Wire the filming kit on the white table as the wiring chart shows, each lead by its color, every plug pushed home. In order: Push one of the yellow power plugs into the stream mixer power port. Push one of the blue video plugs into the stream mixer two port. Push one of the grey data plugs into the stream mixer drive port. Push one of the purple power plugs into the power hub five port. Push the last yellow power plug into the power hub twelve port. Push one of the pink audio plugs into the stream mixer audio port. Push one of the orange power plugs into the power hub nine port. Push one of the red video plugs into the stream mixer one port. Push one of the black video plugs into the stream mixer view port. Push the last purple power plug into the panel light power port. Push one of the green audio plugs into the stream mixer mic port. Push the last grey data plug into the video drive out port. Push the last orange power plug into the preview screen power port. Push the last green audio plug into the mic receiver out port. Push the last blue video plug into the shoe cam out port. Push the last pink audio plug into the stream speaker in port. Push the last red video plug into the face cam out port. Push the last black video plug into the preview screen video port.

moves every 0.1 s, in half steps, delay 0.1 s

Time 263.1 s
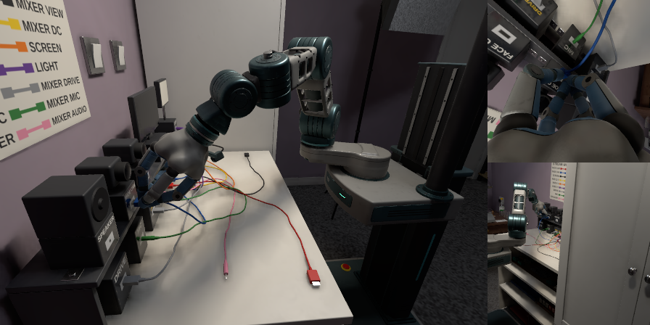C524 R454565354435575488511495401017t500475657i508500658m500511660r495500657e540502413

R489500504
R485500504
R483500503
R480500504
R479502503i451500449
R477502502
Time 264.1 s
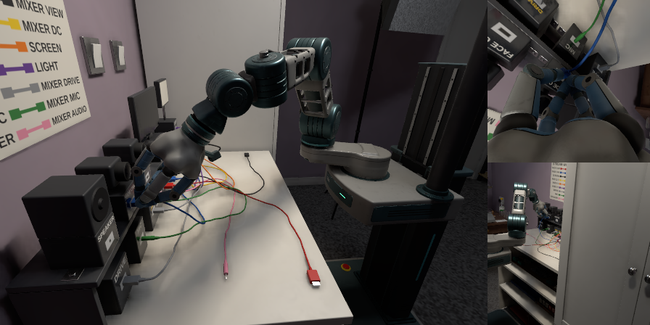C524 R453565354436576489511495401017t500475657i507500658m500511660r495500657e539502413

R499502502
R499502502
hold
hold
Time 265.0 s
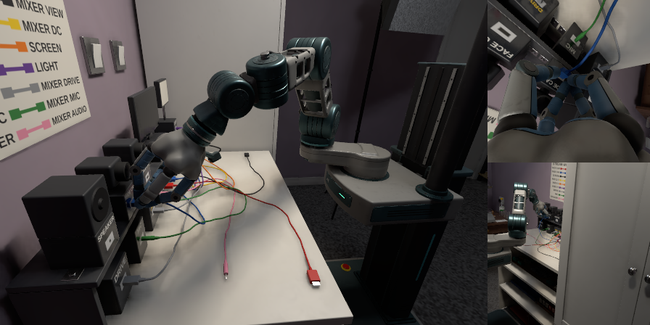C524 R452565354435575488511494401032t500462656i510500657m500513660r493500656e540502413

Rt500509501i489500494r502500499
Rt500510501i486500492
Ri489500494
Ri495500497
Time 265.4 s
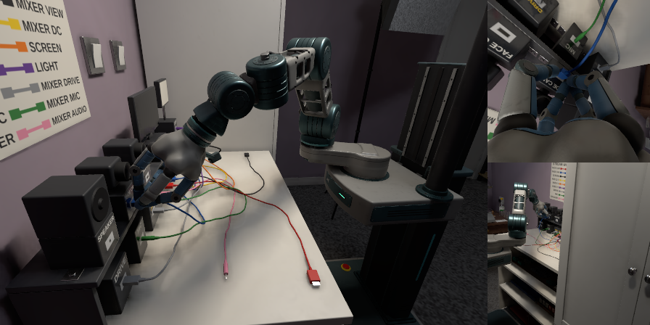C524 R453565354435575488511494401029t500465657i508500656m500514660r492500656e540502413

Ri498500499
hold
Ri498500499
hold
R506492501
R516480499
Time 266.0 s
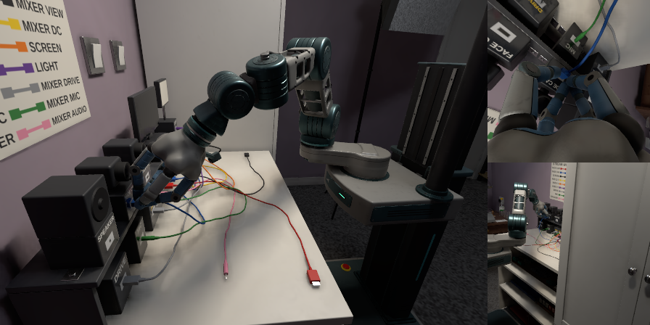C524 R452565354435575488511494401027t500468658i508500656m500514660r491500656e540502413

R538472500499496497500
R564472499498490495500
R571486505497482492500
R556508502495472487500
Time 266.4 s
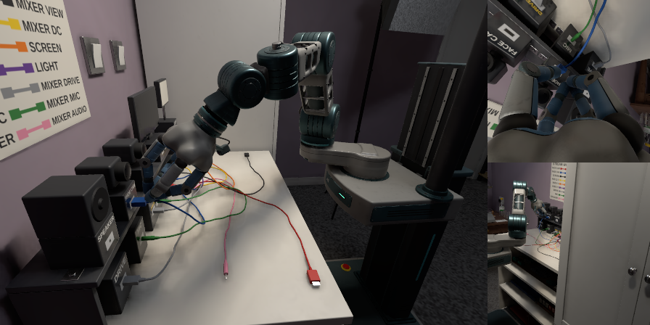C524 R460560354436576486514493401027t500468658i508500656m500514660r491500656e544498417

R540526499495468482500
R537530497493466481500
R539530496493464481500
R537530497492464483500
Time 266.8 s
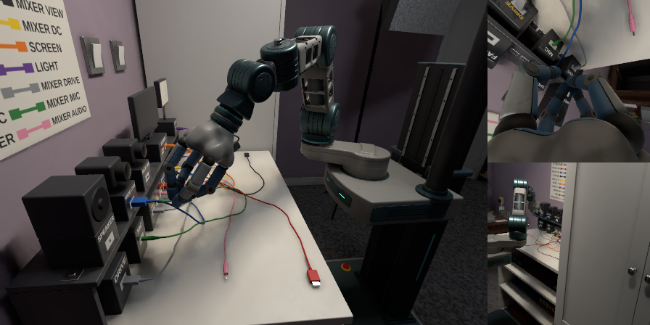C524 R471564354449581471534488407027t500468658i508500656m500514660r491500656e546495428

R534532498492464483500
R537532497493464481500
R537530497493464481500
R534532498491464481500e469524519
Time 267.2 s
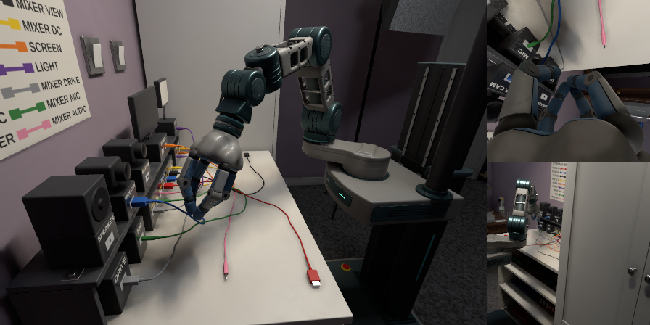C524 R479571353468584456554479419027t500468658i508500656m500514660r491500656e544495434

R534532498491464481500e464526512
R534532498492464483500
R533542491494466484500
R528558487493472486500
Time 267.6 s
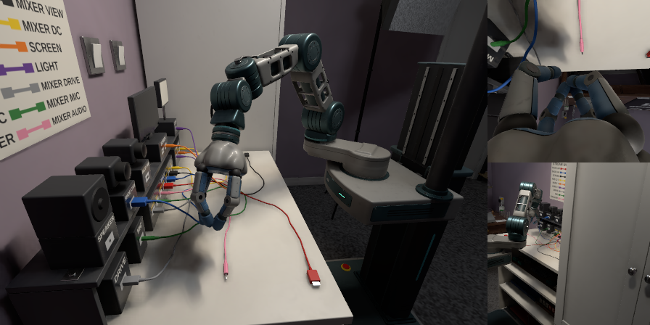C524 R488577352491584447569467436027t500468658i508500656m500514660r491500656e538499437

R519552489495482491500
R507526494497492496500
hold
R500500500
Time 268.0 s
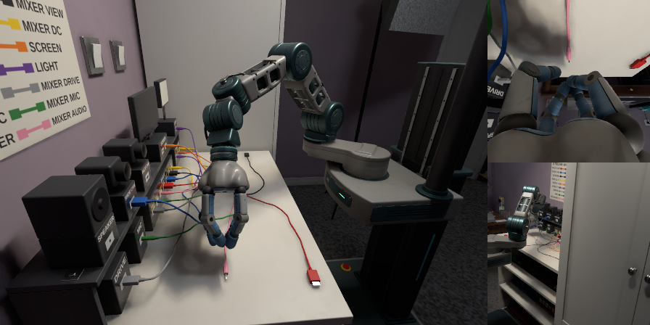C524 R492587350504583444575461447027t500468658i508500656m500514660r491500656e532504434

hold
Rt500510500i508500502m500503498r493500501
Rt500516500
Rm500501498
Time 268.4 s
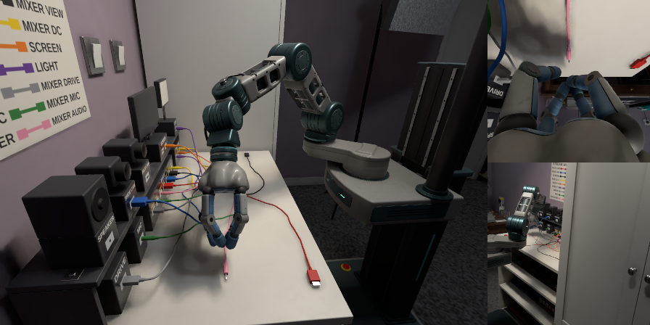C524 R492587350504583444575461447026t500470658i509500656m500515659r491500656e532504434

hold
Ri501500500
Rt500501500
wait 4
R500538500501498498500
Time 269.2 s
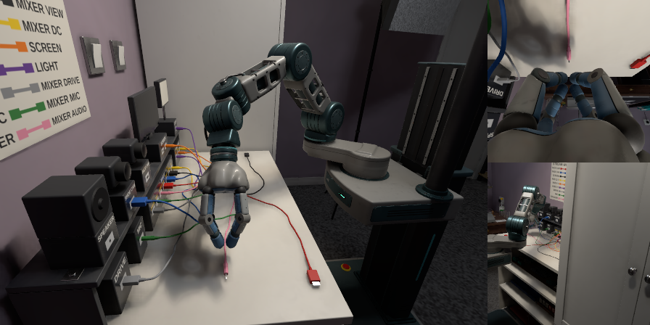C524 R492587350504583444575461447013t500484658i515500658m500516658r485500657e532504434

R498572499501496498500
R498566499
R500536500
R502520501
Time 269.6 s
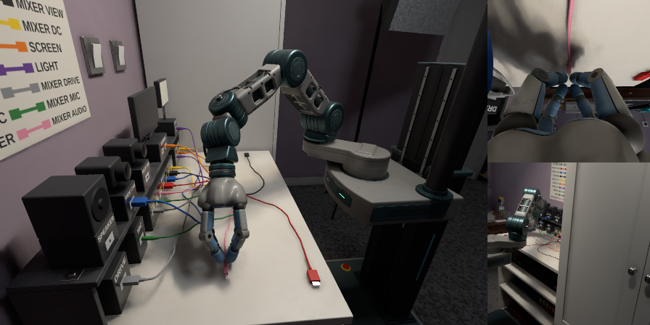C524 R492597349506583445576460449012t500484658i515500658m500516658r484500657e529509431

R500520500
R500514500
hold
hold
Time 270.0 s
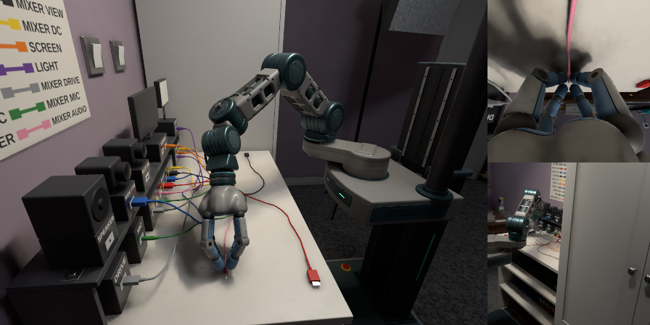C524 R492601349506583445576460449012t500484658i515500658m500516658r484500657e528510431

Ri501500500
Ri502500500
Rt500505500i495500500m500495500r505500500
Ri495500500
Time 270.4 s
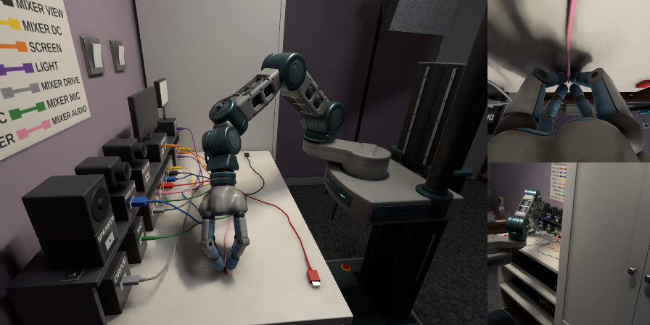C524 R492601349506583445576460449012t500484658i516500657m500516658r484500657e528510431

Rt500506500i495500500m500495500r505500500
Rt500507499i493500499m500494500r505500500
Rt500507499i493500499r506500500
Rt500505498m500496499r505500499
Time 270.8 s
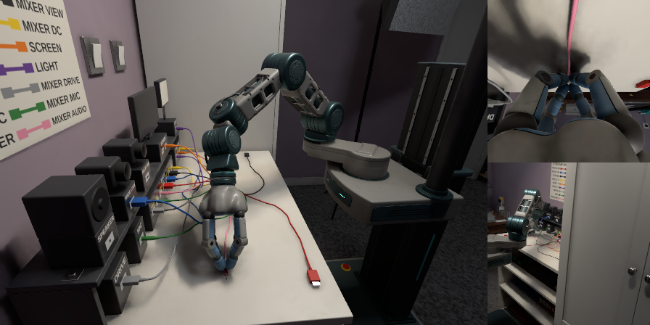C524 R492601350506583445576460448004t500488659i514500659m500512658r488500658e528510431

Rt500517490i475500485m500477485r523500485
Rt500530479i458500466m500459467r540500467
Rt500538468i449500448m500451449r549500449
Rm500452451r548500451
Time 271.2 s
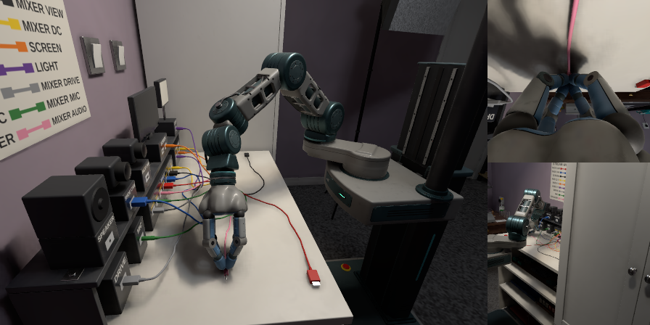C524 R492601350506583445576460448000t500489659i512500659m500509658r491500658e528510431

R501498498
R500490500t500536472i452500453m500455456r546500455
R500476500t500533475i455500459m500458462r543500461
R500460500t500528480i460500468m500464470r537500470
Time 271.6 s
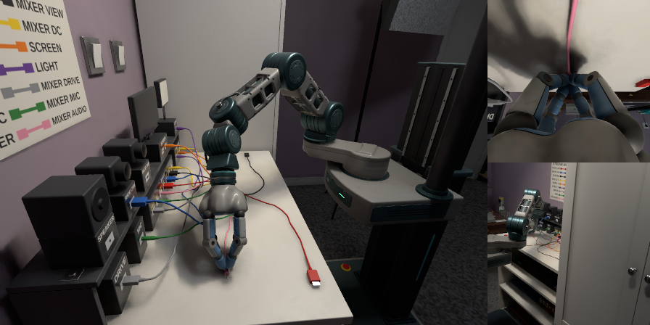C524 R492600349506583445576460449000t500490659i511500659m500508657r491500658e528510431

R500462500t500523485i467500476m500471478r530500478
R500478500t500520487i471500480m500475482r526500482
hold
hold
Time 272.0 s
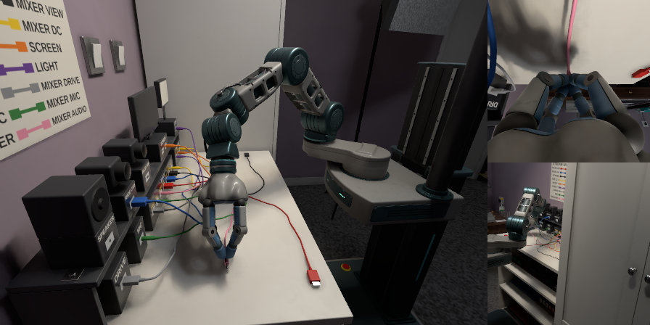C524 R492594350506583445576460448000t500490659i512500659m500508657r491500658e530507432

hold
hold
R495476496500508500500
R489452490500520500500
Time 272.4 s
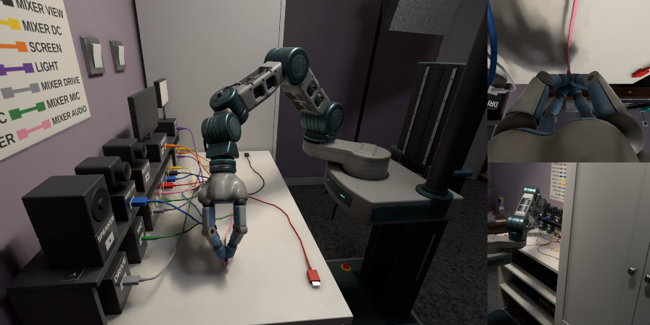C524 R492593350506583445576460449000t500489659i511500659m500508657r491500658e530507432

R486454487500530500500t500523486i469500478m500471480r529500479
R484470486501534498500
R483480485503536499500e526492497
R484478483503538499500t500526483i464500473m500467475r534500474e526490492
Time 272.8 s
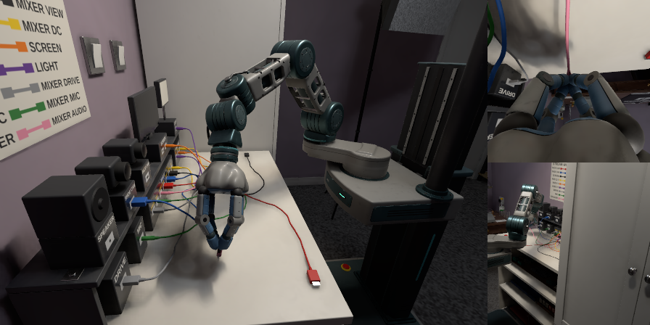C524 R489585347496583445564460435000t500489659i511500659m500508657r491500658e534502432

R484478486500538500500t500529479i460500467m500463469r538500468
R484478483500536500500t500526483i464500473m500467475r534500474
R481480484503536499500i465500473
R483478481503538499500i464500473
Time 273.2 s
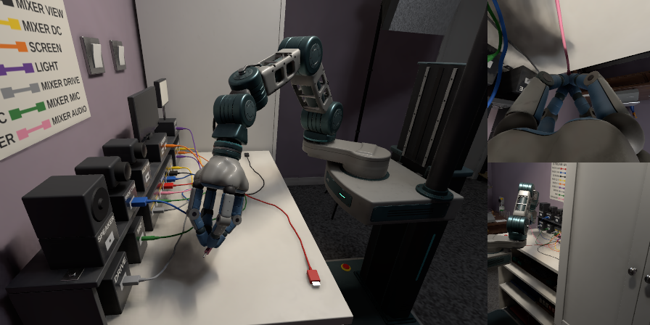C524 R485581344482584448544460420000t500489659i511500659m500508657r491500658e538500430

R484480482503538499500i465500473
R484478483502536501500i464500473
R481478484502536501500t500529480i460500467m500463469r538500469
R482480483502538501500t500532476i456500461m500459464r542500463
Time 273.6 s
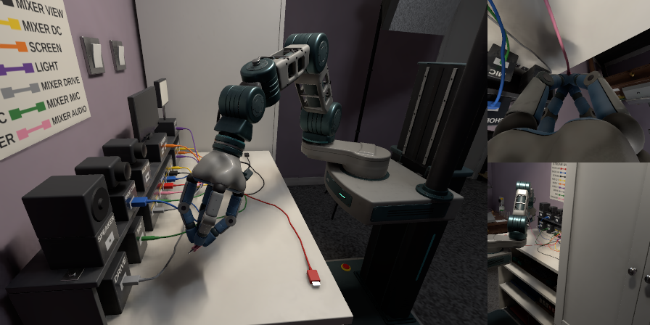C524 R481576341469585456520461410000t500489659i511500659m500508657r491500658e541499425

R482480483503538499500t500535473i453500455m500456458r545500457
R482478483503538499500t500538469i450500449m500453452r548500451
R482480483502538501500
R483480481502536501500
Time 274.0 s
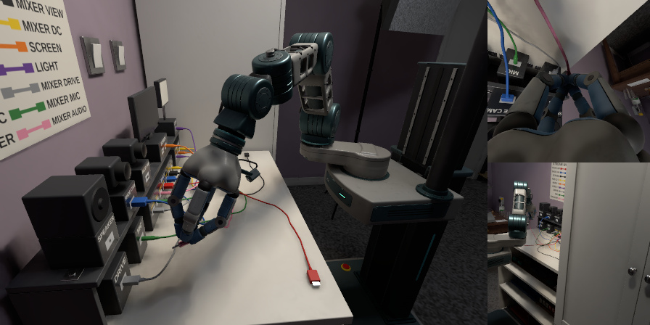C524 R477572338460586467494462408000t500489659i511500659m500507657r491500658e542499417

R482478483502536501500
R481480484503538499500
R482480483503538499500
R480480482502538501500
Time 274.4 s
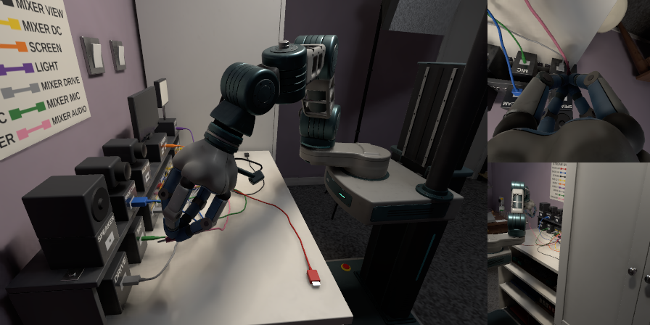C524 R472567334453586480470463412000t500490658i512500659m500507657r491500658e542502405

R471484482502536501500
R462490482502532501500
R450502485502520501500
R444510491502508501500
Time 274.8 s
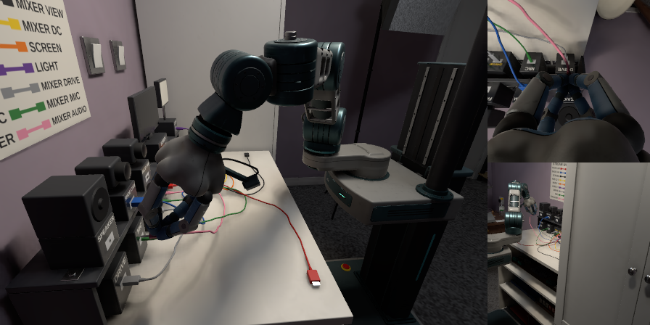C524 R467564331450587493448464423000t500490658i512500659m500507657r491500658e541506389

R461508499t500536472i451500453m500455456r546500455
R485502499t500536471i451500452
Ri451500453
Rt500532477i456500462m500460465r541500464
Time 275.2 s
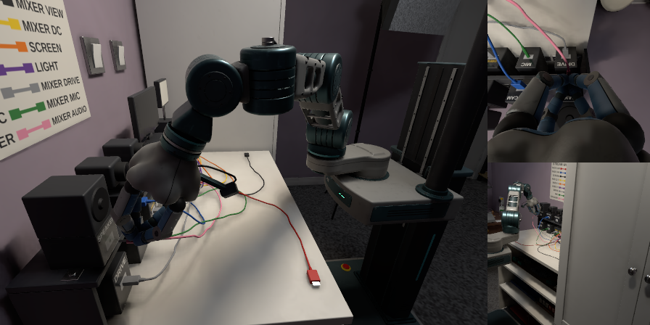C524 R459565330450587496445465424000t500490658i512500659m500507657r491500658e537511382

Rt500527482i463500471m500467474r535500473
Rt500522487i470500479m500474482r528500481
R497498501t500521488i471500481m500475483r527500482
R489500499500502500500i471500480
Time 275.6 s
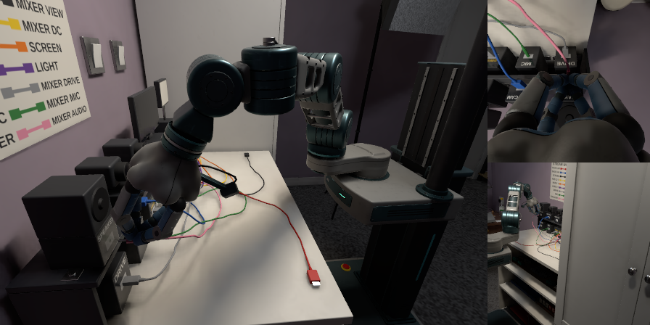C524 R459565330450586496445465424000t500489659i512500659m500508657r491500658e537510383

R485500499
R487500499500502500500
R489498499
R489500499
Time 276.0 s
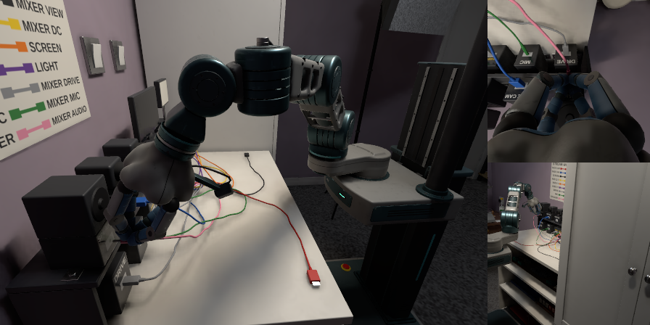C524 R456565330450587496444465425000t500490659i512500659m500508657r491500658e536512381

R489500499
R488500501
R490498502t500522486i468500478m500472480r530500479
Rt500526483i464500473m500467475r534500474
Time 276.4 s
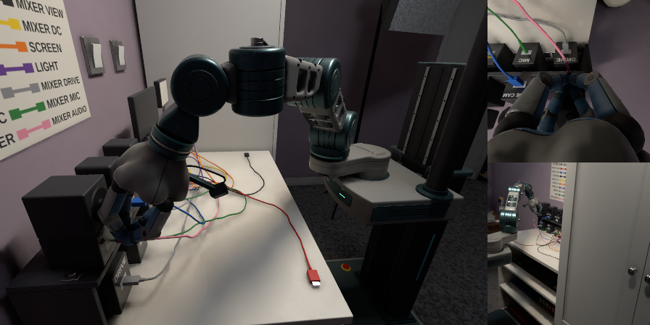C524 R455565330450587497444465425000t500489659i512500659m500508657r491500658e535513379

Rt500529479i460500467m500463469r538500468
Rt500532476i456500461m500459464r542500463
Rt500535472i452500455m500456458r545500457
Rt500538469i450500449m500453452r548500451
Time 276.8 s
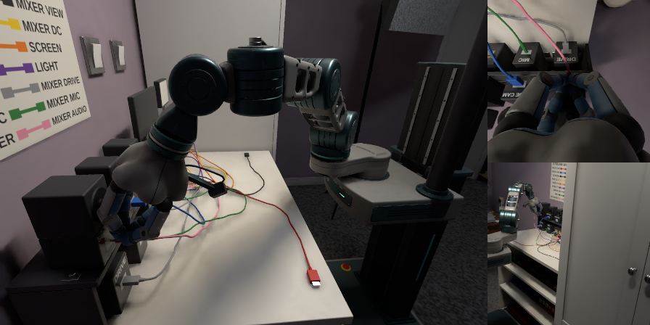C524 R454565330450587497444465425000t500490659i512500659m500508657r491500658e535513379

R490500502
R486498502
R486498502500500504500
R483498503498500508500
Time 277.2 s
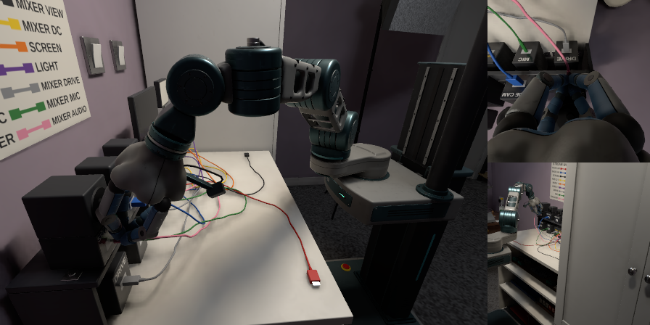C524 R454565330451587496444465425000t500490659i512500659m500507657r491500658e535513378

R480498504498502510500
R478498505498502510500
R475498506499500511500e494508508
R474498508498500510500
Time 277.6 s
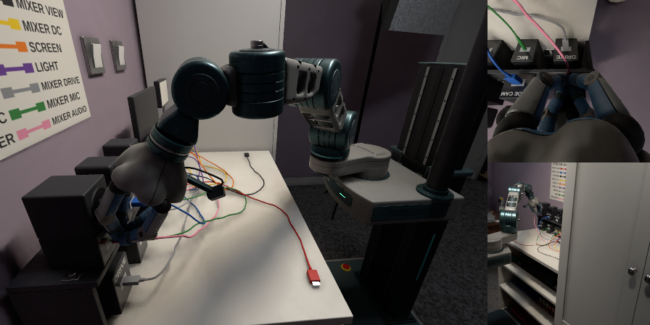C524 R453565329447585496445463425000t500490659i512500659m500507657r491500658e535513380

R479498508498502508500
hold
R489498504
R497500501
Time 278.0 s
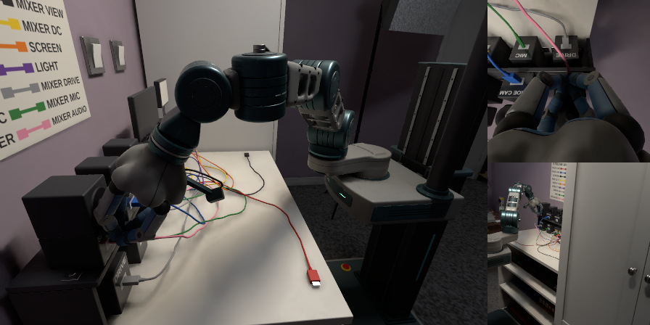C524 R452565329445584496447461425000t500490659i512500659m500507657r491500658e535514380

R500500500
R500500500
hold
hold
